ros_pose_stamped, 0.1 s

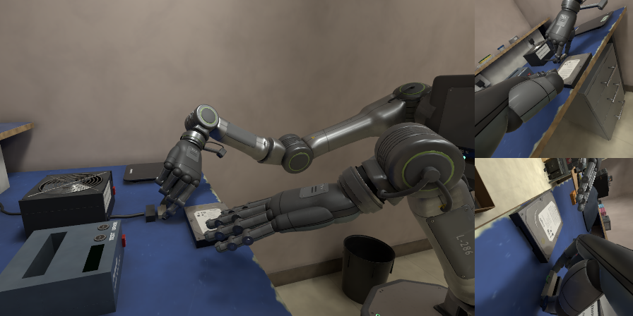R 894 -206 767, 57 1 -82, -1 100 0, 30, tips 17 22 148, 17 87 149, 7 54 75, -12 51 66, -26 50 61. L 722 52 776, 9 -14 -99, -81 57 -16, 53, tips 66 -109 81, 41 -173 112, 7 -187 116, -27 -175 112, -58 -146 99. Camera 920 376 1049, -31 -91 -27, -95 32 2
right_pose: {position: {x: 0.8943, y: -0.2064, z: 0.7671}, orientation: {x: -0.004, y: 0.954, z: 0.001, w: 0.300}}
right_gripper: {position: 0.0304}
right_thumb: {thumb_x: 0.0171, thumb_y: 0.0224, thumb_z: 0.1479}
right_index: {index_x: 0.0166, index_y: 0.0873, index_z: 0.1488}
right_middle: {middle_x: 0.0073, middle_y: 0.0538, middle_z: 0.0748}
right_ring: {ring_x: -0.0118, ring_y: 0.0514, ring_z: 0.0663}
right_little: {little_x: -0.0261, little_y: 0.0496, little_z: 0.0607}
left_pose: {position: {x: 0.7220, y: 0.0515, z: 0.7759}, orientation: {x: -0.455, y: 0.886, z: -0.085, w: 0.008}}
left_gripper: {position: 0.0532}
left_thumb: {thumb_x: 0.0660, thumb_y: -0.1089, thumb_z: 0.0811}
left_index: {index_x: 0.0409, index_y: -0.1729, index_z: 0.1121}
left_middle: {middle_x: 0.0066, middle_y: -0.1868, middle_z: 0.1165}
left_ring: {ring_x: -0.0273, ring_y: -0.1752, ring_z: 0.1124}
left_little: {little_x: -0.0585, little_y: -0.1465, little_z: 0.0988}

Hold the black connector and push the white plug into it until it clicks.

right_pose: {position: {x: 0.8966, y: -0.2060, z: 0.7677}, orientation: {x: -0.003, y: 0.954, z: 0.002, w: 0.300}}
right_gripper: {position: 0.0148}
right_thumb: {thumb_x: 0.0199, thumb_y: 0.0603, thumb_z: 0.1369}
right_index: {index_x: 0.0228, index_y: 0.0512, index_z: 0.1371}
right_middle: {middle_x: 0.0073, middle_y: 0.0534, middle_z: 0.0750}
right_ring: {ring_x: -0.0120, ring_y: 0.0517, ring_z: 0.0659}
right_little: {little_x: -0.0256, little_y: 0.0495, little_z: 0.0608}
left_pose: {position: {x: 0.7221, y: 0.0513, z: 0.7759}, orientation: {x: -0.455, y: 0.886, z: -0.085, w: 0.008}}
left_gripper: {position: 0.0535}
left_thumb: {thumb_x: 0.0687, thumb_y: -0.1089, thumb_z: 0.0821}
left_index: {index_x: 0.0409, index_y: -0.1740, index_z: 0.1113}
left_middle: {middle_x: 0.0065, middle_y: -0.1869, middle_z: 0.1163}
left_ring: {ring_x: -0.0273, ring_y: -0.1756, ring_z: 0.1118}
left_little: {little_x: -0.0586, little_y: -0.1470, little_z: 0.0975}
